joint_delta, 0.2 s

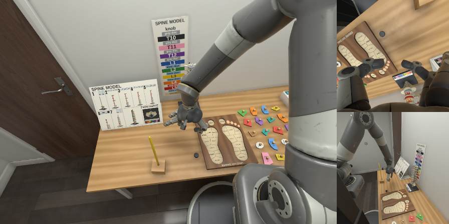R joints 81 33 32 125 -45 38 -13, 309 -338 185, -4 1 -100, 95 -32 -4, 41, tips 0 -33 158, 30 125 157, 0 31 160, -30 125 157. Torso joints 854. Base. Camera 310 97 858, 14 -62 -77, -99 -13 -8

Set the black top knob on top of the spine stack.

R507525506534417453376499t500500500i500499500m500500500r500499501
